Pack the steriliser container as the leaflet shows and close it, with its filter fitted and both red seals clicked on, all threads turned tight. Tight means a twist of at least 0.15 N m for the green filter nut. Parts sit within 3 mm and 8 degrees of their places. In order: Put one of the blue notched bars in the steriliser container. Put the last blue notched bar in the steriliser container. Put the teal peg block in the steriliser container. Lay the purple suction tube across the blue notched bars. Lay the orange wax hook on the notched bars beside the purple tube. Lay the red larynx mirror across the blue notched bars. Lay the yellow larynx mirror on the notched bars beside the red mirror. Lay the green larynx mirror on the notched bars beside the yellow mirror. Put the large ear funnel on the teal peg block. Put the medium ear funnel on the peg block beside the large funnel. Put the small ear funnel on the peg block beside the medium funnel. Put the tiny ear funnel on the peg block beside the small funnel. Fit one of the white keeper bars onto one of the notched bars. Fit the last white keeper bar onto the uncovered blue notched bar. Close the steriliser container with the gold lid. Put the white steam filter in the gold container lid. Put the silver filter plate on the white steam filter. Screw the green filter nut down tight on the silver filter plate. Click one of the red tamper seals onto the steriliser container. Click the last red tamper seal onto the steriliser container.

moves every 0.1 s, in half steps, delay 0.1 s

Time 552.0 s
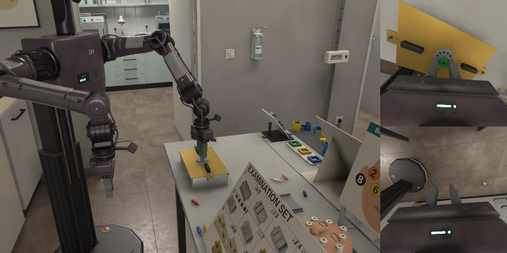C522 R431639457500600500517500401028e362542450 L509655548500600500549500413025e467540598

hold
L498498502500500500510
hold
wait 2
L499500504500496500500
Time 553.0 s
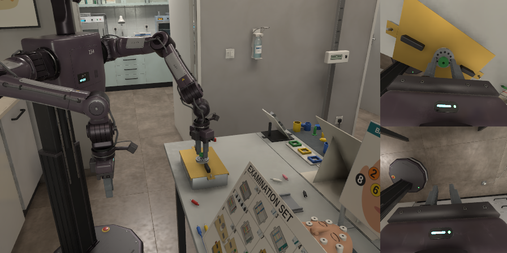C522 R431639457500600500517500401028e362543450 L509655548501600499571499430035e469545602

L499500504500398502500
L499500506500396502500
L495500503500396500500
L497496503500396498500
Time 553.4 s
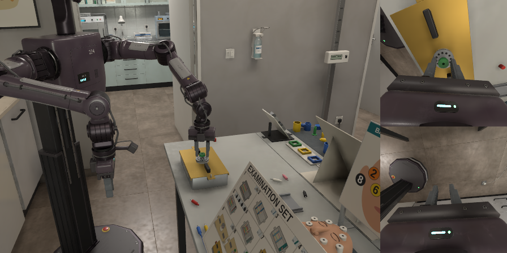C522 R431639457500600500517500401028e362542450 L509655548500600499600500502035e471553605

L497498503500398500500
L499500504500398500500
L499500504500396500500
L497500503498396500500
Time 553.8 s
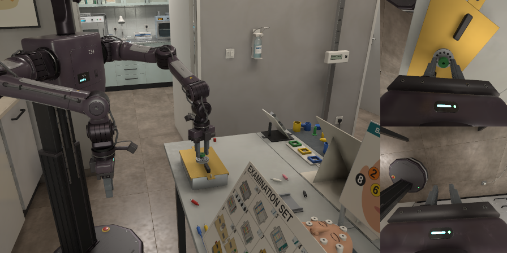C522 R431639457500600500517500401028e362542450 L509655549501600500569500572035e470558607

L497498503498396500500
L498498502500396500500
L498498502500396500500e495512487
L497498503500396500500
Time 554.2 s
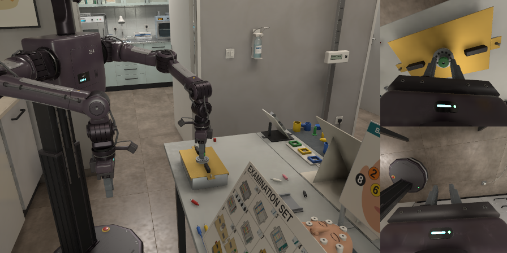C522 R431639457500600500517500401028e362542450 L509655548500600500497500600035e470562608

L497498503500396500500e496500489
L497500505500396500500
L498496502498396500500e498500490
L497500505498396500500
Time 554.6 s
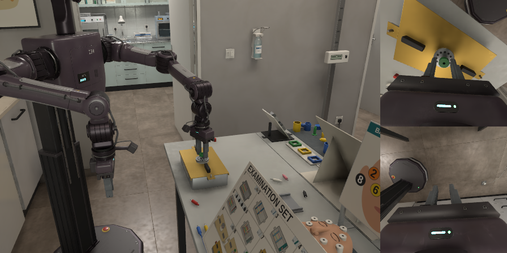C522 R431639457500600500517500401028e362542450 L509655548500600500426500568035e470562608

L499498504500396500500e496498491
L497500505500396502500
L497496503500396500500e496500491
L495498503500396500500e497498488
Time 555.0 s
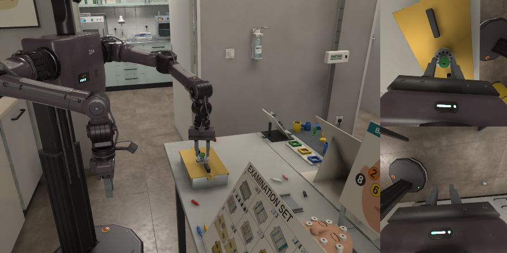C522 R431639457500600500517500401028e362542450 L509655548500600500400500495035e470563608

L498498502498396500500e498498490
L499498504498394500500e499500488
L497498505500396500500e496502491
L497498503500404500500e496504489
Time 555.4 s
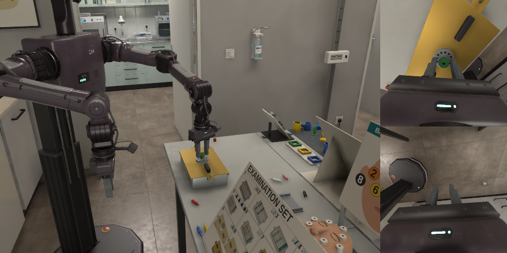C522 R431639457500600500517500401028e362542450 L509655548501600500434500425035e470562608

L497500503498440500500
L499498504498478500500
hold
L497498505500500500465
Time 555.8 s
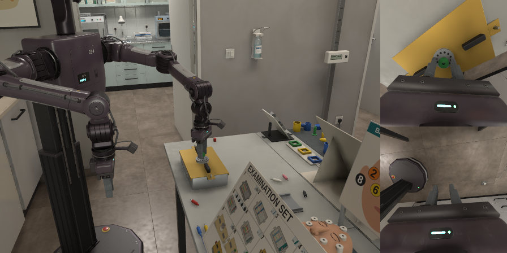C522 R431639457500600500517500401028e362542450 L509655549500600499456500410035e470563608

hold
hold
hold
hold
hold
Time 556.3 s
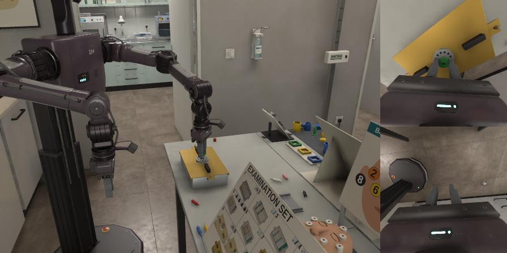C522 R431639457500600500517500401028e362542450 L509655548500600500456500410024e470563608

L498498502500508500500
L498498502500546500500
L498498502500584500500
L498498502500602498500
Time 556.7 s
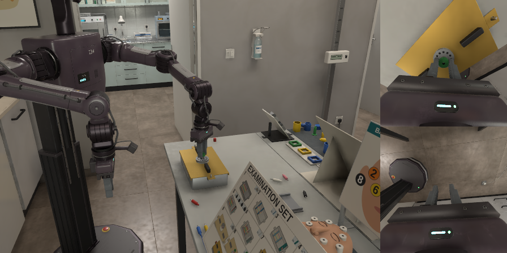C522 R431639457500600500517500401028e362542450 L509655548500600500429500429024e470561607

L497498503500606498500e501474485
L497498505500606500500
L497498505502606500500
L499498504502606498500
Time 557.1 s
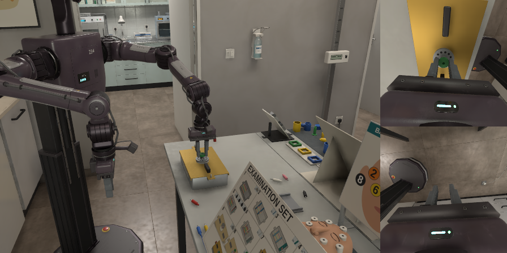C522 R431639457500600500517500401028e362542450 L509655548500600500400500502024e471556606

L499498504500606498500
L499498504500606498500
L499498504500606498500
L497498503500606500500
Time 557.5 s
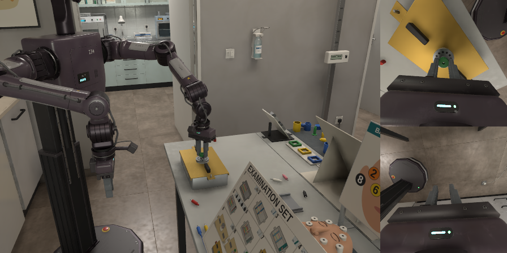C522 R431639457500600500517500401028e362542450 L509655548500600499433501574023e470551605

L497498503500600498500e498498490
L497498503500576498500
L499498504500550500500e498506490
L499498504500538500500
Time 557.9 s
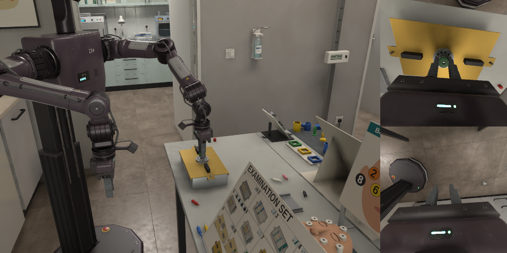C522 R431639457500600500517500401028e362542450 L509655548500600500485500599023e470550604

L499498504500534498500
L499498504500534500500e496504491
L498498502500540500500e498510490
L498498502500564498500e501510494
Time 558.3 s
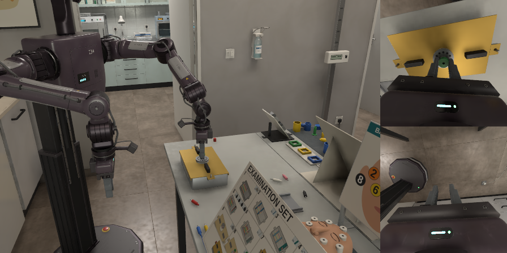C522 R431639457500600500517500401028e362542450 L509655548500600500513500599023e470550604

L497498505500590498500e501506496
L497498505500602500500e495506495
L498498502500606500500e496504489
L498498502500606500500e496506489
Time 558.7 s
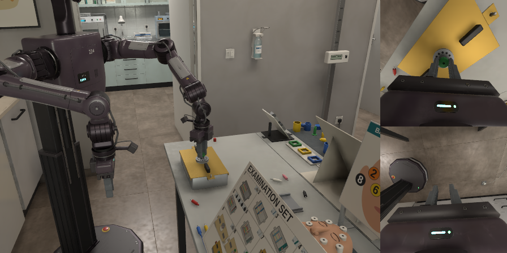C522 R431639457499600500517500401028e362542450 L509655548500600499577500564023e470550604

L498498502500606500500e496510491
L499498504500606498500e501506494
L499498504500606498500e498500492
L499498504500606498500e498504492
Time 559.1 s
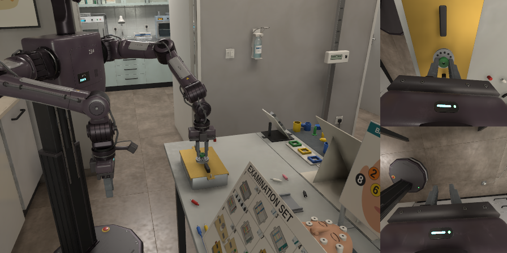C522 R431639457500600500517500401028e362542450 L509656548500600499599500489023e470550604

L499498504502606498500e494504491
L499498504502606498500
L498498502500600498500
L498496502500562500500
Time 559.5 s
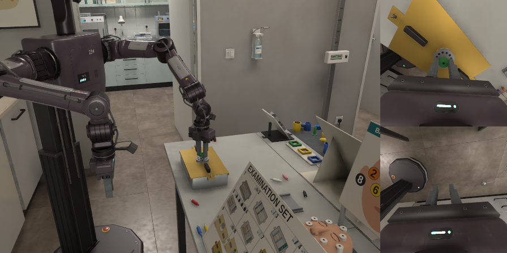C522 R431639457500600500517500401028e362542450 L509656549500600500563500422023e470547603

L498496502500522500500
hold
hold
hold
hold
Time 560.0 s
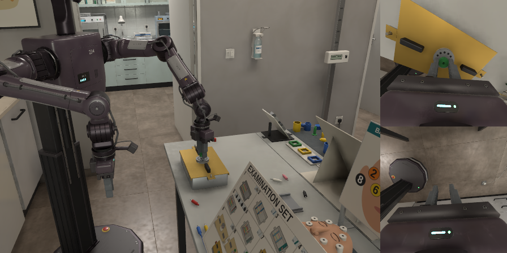C522 R431639457500600500517500401028e362542450 L509656548500600500555500416023e470547602

hold
L497494503
hold
hold
hold
L499496504500500498512
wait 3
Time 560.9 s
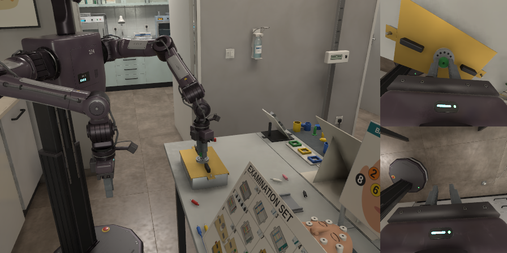C522 R431639457500600500517500401028e362542450 L509655548501600500555499416023e470546603

hold
hold
L497500503500492500500
L497498503500476500500
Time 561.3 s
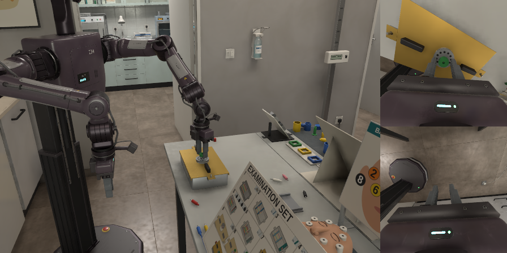C522 R431639457500600500517500401028e362542450 L509655548501600500555499417035e470546603

L499498504500450500500
L499498504498420500500
L497500503498400500500
L497500503500392502500
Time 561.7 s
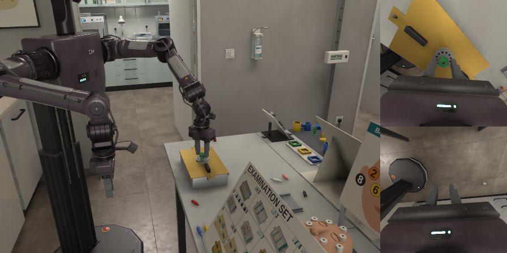C522 R431639457500600500517500401028e362542450 L509655548501600499587499451035e470550605

L497500505500392502500
L497498503500392500500
L497498503500392500500
L499498504500394500500
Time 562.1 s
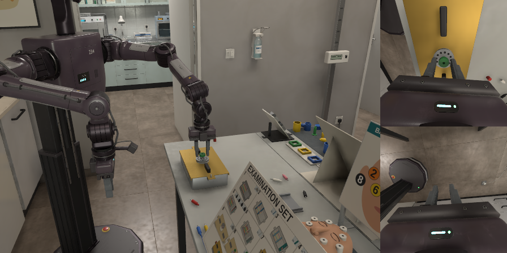C522 R431639457500600500517500401028e362542450 L509655548500600500595500531035e470556606

L499500504500394500500
L499498504500392498500
L497498503500392498500
L497498503498392500500e497512495
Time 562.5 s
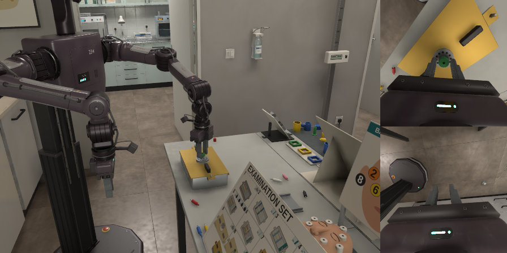C522 R431639457500600500517500401028e362542450 L509655548501600500542500591035e470561607

L497498503498394500500
L497498503500394500500e494504493
L497500505500392500500e497498488
L498498502500392500500e496498489
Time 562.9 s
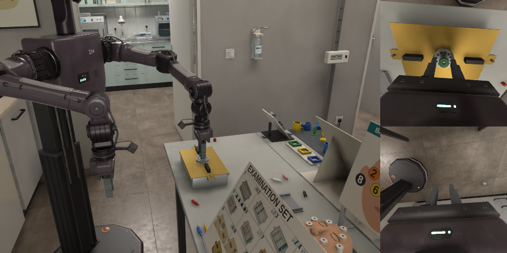C522 R431639457500600500517500401028e362542450 L509655548501600500463500593035e470562608

L498498502498392500500e497504488
L497498503498392500500e498504490
L497498505500392500500e497502486
L497500505500392500500e497504486
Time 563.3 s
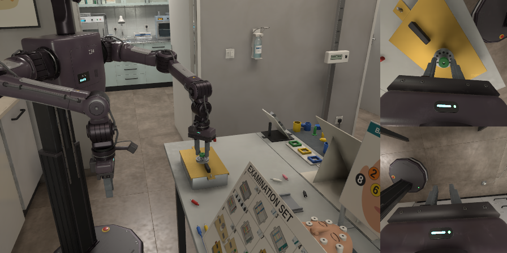C522 R431639457500600500517500401028e362542450 L509655548501600500407501536035e470562608

L498498502498392500500e498500490
L497498505498394500500
L497498505498394500500e498502492
L497500505500392502500e495496485
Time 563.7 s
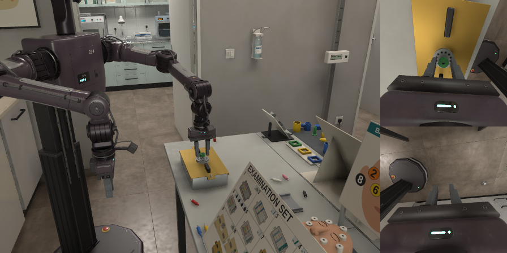C522 R431639457500600500517500401028e362542450 L509655548501600499410501457035e470562608

L498496502500392500500
L497498503500392500500e496504491
L497498505498416500500
L498496502498460500500
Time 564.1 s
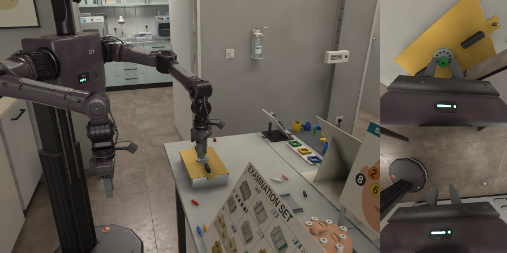C522 R431639457500600500517500401028e362542450 L509655548501600500468500405035e470562608

hold
hold
L497500503500502500465
hold
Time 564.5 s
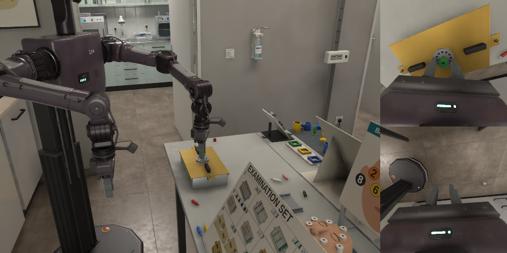C522 R431639457500600500517500401028e362542450 L509655548500600500477500403035e470563608

L497498505
hold
hold
hold
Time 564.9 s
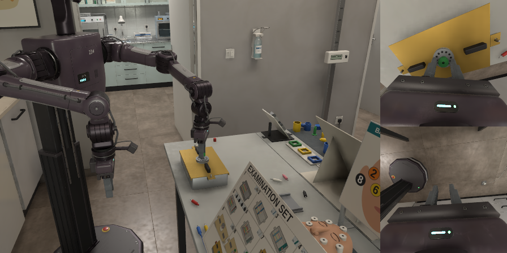C522 R431639457500600500517500401028e362542450 L509655548500600500477500403024e470563608

hold
hold
L498498502500524500500
L498498502500566500500
L498498502500596500500e497480486
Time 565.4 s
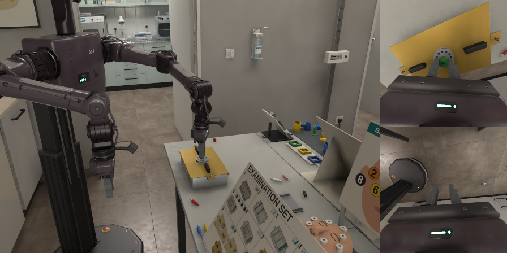C522 R431639457500600500517500401028e362542450 L509655548500600500463500407023e470562608

L498498502500606500500
L498498502500606498500
L497498503500606498500
L497498503500606500500e496476482
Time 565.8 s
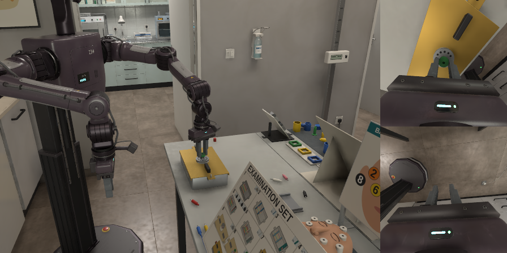C522 R431639457500600500517500401028e362542450 L509655549500600500408500461023e471557607

L497498503500606500500
L497498503500606498500
L497498503500606498500
L498498502500604498500
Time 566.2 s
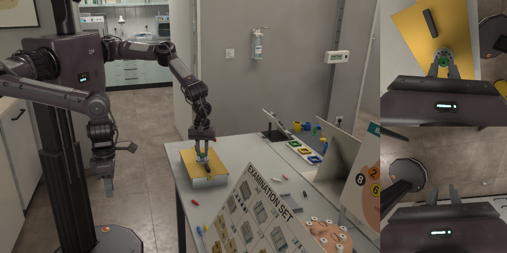C522 R431639457500600500517500401028e362542450 L509655549500600499408500540023e470551605

L498498502500606498500e497496488
L498498502500606498500e498504492
L497498503500606498500e501506494
L497498503500606498500e497504495
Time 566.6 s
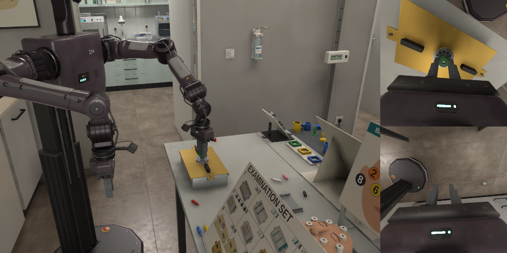C522 R431639457500600500517500401028e362542450 L509655548500600500465500594023e470550604

L497498503500606498500e498504492
L497498503500606498500e496502493
L497498505500606500500e500506490
L497498505500606500500e496506493
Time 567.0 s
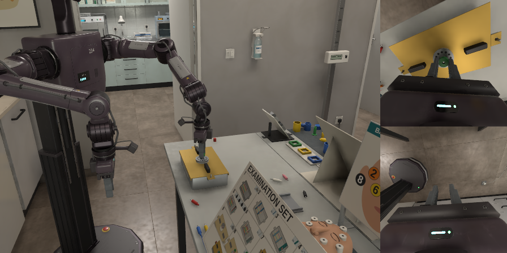C522 R431639457500600500517500401028e362542450 L509655548500600500543500590023e470550604

L499498504500604498500e501508494
L499498504500606498500e499506494
L499498504500606498500e498504492
L499496504500606498500e498504492
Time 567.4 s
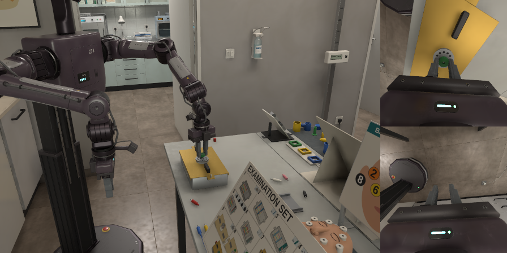C522 R431639457500600500517500401028e362542450 L508655548500600499595500531023e470550604

Re507504503 L499496504500606498500e498506492
L498498502500606498500e498504492
L498496502500606498500
L498496502500582498500e496494489
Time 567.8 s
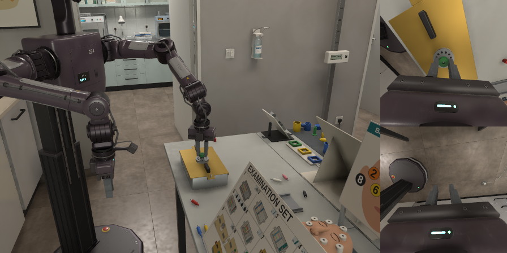C522 R431639457499600500517500401028e362543449 L509655548500600499588500453023e470549604

L498496502500538498500
hold
hold
L498496502500500500512
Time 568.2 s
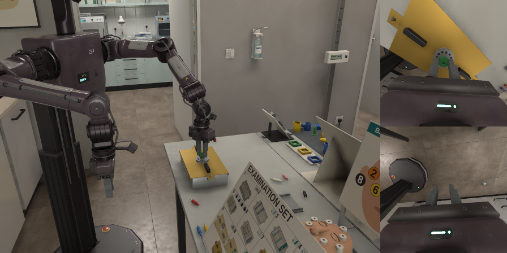C522 R431639457500600500517500401028e362542449 L509655548500600499572500431023e470548604

hold
hold
hold
hold
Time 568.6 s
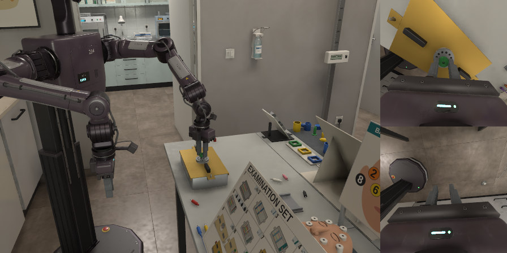C522 R431639457500600500517500401028e362542449 L509655548500600499572500431029e470548603

L497500505
L497500505500498500500
L499500504500484500500
L499498504500466500500
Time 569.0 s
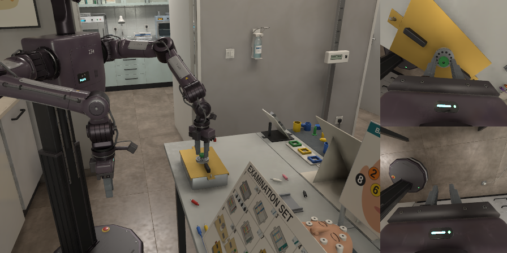C522 R431639457500600500517500401028e362542450 L509655548500600500574500433035e470549604

L497500503500436500500
L497500505500410500500
L497498505500398500500
L499498504500396500500
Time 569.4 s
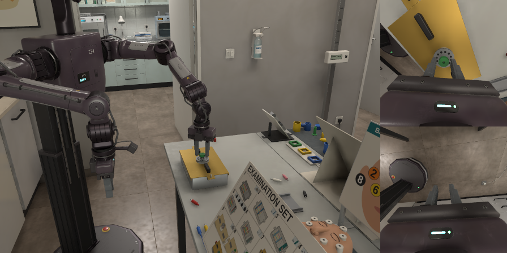C522 R431639457500600500517500401028e362542450 L509655548500600500598500480035e470553605

L497500503500396500500
L497500505500398500500
L497498505500398500500
L499498504500396500500
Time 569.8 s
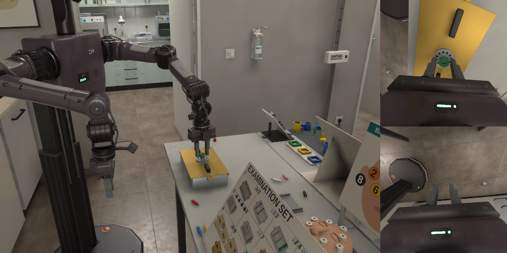C522 R431639457500600500517500401028e362542449 L509655548500600500583500556035e470558607

L497498503498396500500
L497498503498398500500
L499498504500396500500e496508491
L497500505500396500500e499500486
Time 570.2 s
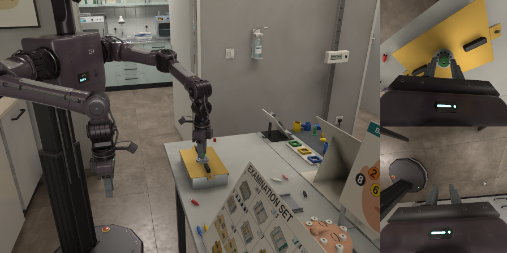C522 R431639457500600500517500401028e362542449 L509655548500600499519501598035e470562608

L496498501500398500500e497500486
L497498503500396500500e496502491
L498498502500396500500e496502489
L498498502500396500500
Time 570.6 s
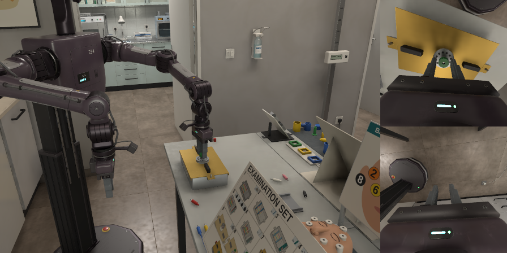C522 R431639457500600500517500401028e362543450 L509655548500600500443500582035e470562608

L497498503498396500500e498502492
L497500505498396500500
L499496504500396500500e497500486
L497500507500396502500e497500484
